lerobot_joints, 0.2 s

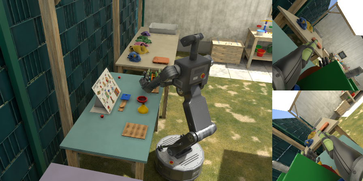R joints 35 9 -74 74 125 81 10, 589 -39 129, 95 31 -1, 31 -95 0, 30, tips 56 104 74, 27 144 97, 4 154 102, -17 145 98, -39 122 85. L joints 41 13 -53 50 -27 39 153, 575 -50 128, -18 -98 0, -98 18 1, 30, tips 56 -104 74, 27 -144 97, 5 -153 102, -17 -145 97, -40 -123 85. Torso joints 464. Base. Camera -1195 1392 1282, 71 -48 -52, -55 -84 2
{"right_j1.pos": 35.2, "right_j2.pos": 8.7, "right_j3.pos": -74.0, "right_j4.pos": 74.2, "right_j5.pos": 125.5, "right_j6.pos": 81.5, "right_j7.pos": 10.4, "right_grip.pos": 31, "right_thumb_x.pos": 55.8, "right_thumb_y.pos": 103.8, "right_thumb_z.pos": 74.5, "right_index_x.pos": 26.8, "right_index_y.pos": 143.7, "right_index_z.pos": 96.8, "right_middle_x.pos": 4.1, "right_middle_y.pos": 153.6, "right_middle_z.pos": 102.0, "right_ring_x.pos": -17.5, "right_ring_y.pos": 144.8, "right_ring_z.pos": 97.6, "right_little_x.pos": -39.4, "right_little_y.pos": 122.5, "right_little_z.pos": 85.1, "left_j1.pos": 40.9, "left_j2.pos": 13.4, "left_j3.pos": -53.5, "left_j4.pos": 49.7, "left_j5.pos": -27.0, "left_j6.pos": 38.6, "left_j7.pos": 153.1, "left_grip.pos": 31, "left_thumb_x.pos": 56.0, "left_thumb_y.pos": -103.9, "left_thumb_z.pos": 74.2, "left_index_x.pos": 26.6, "left_index_y.pos": -143.5, "left_index_z.pos": 97.2, "left_middle_x.pos": 4.5, "left_middle_y.pos": -153.4, "left_middle_z.pos": 102.0, "left_ring_x.pos": -17.3, "left_ring_y.pos": -145.2, "left_ring_z.pos": 97.0, "left_little_x.pos": -40.1, "left_little_y.pos": -122.6, "left_little_z.pos": 85.2, "t1.pos": 463.7, "forward.pos": 0.0, "left.pos": 0.0, "turn_left.pos": 0.0}

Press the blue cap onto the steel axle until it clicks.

{"right_j1.pos": 34.5, "right_j2.pos": 9.2, "right_j3.pos": -73.9, "right_j4.pos": 75.3, "right_j5.pos": 125.0, "right_j6.pos": 82.4, "right_j7.pos": 10.3, "right_grip.pos": 31, "right_thumb_x.pos": 55.5, "right_thumb_y.pos": 104.2, "right_thumb_z.pos": 74.0, "right_index_x.pos": 26.7, "right_index_y.pos": 143.2, "right_index_z.pos": 96.4, "right_middle_x.pos": 4.0, "right_middle_y.pos": 153.1, "right_middle_z.pos": 102.4, "right_ring_x.pos": -17.4, "right_ring_y.pos": 144.6, "right_ring_z.pos": 97.0, "right_little_x.pos": -39.4, "right_little_y.pos": 122.6, "right_little_z.pos": 85.0, "left_j1.pos": 41.1, "left_j2.pos": 13.3, "left_j3.pos": -53.1, "left_j4.pos": 49.0, "left_j5.pos": -26.9, "left_j6.pos": 38.6, "left_j7.pos": 153.0, "left_grip.pos": 31, "left_thumb_x.pos": 55.1, "left_thumb_y.pos": -104.2, "left_thumb_z.pos": 74.2, "left_index_x.pos": 26.5, "left_index_y.pos": -143.5, "left_index_z.pos": 97.2, "left_middle_x.pos": 4.4, "left_middle_y.pos": -153.1, "left_middle_z.pos": 101.8, "left_ring_x.pos": -17.2, "left_ring_y.pos": -144.7, "left_ring_z.pos": 97.3, "left_little_x.pos": -40.1, "left_little_y.pos": -122.7, "left_little_z.pos": 85.1, "t1.pos": 463.7, "forward.pos": 0.1, "left.pos": 0.0, "turn_left.pos": 0.0}
